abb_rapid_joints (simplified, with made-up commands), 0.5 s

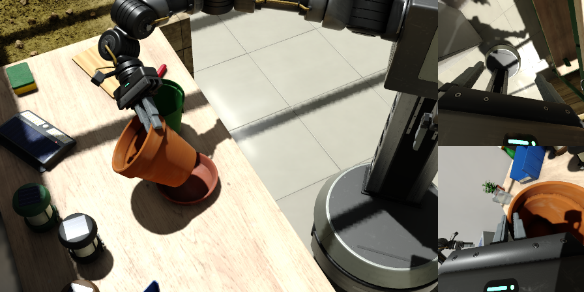R joints 132 84 -126 59 -54 62 98, 514 -655 230, 68 65 -35, 24 -64 -73, 12. L joints 136 -3 -103 106 -60 39 -155, 387 -38 228, 0 0 -100, 0 -100 0, 110. Torso joints 696. Camera 1172 -273 1111, -58 -20 -79, -31 95 -1
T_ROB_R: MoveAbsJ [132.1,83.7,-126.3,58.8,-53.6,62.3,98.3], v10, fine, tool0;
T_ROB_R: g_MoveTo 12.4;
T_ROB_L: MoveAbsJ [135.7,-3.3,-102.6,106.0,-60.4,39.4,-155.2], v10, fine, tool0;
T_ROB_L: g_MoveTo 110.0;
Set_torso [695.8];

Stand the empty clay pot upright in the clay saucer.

T_ROB_R: MoveAbsJ [134.0,88.1,-124.6,65.1,-55.6,56.0,95.0], v60, fine, tool0;
T_ROB_R: g_MoveTo 0.0;
T_ROB_L: MoveAbsJ [135.7,-2.9,-102.4,106.6,-60.4,39.2,-154.9], v10, fine, tool0;
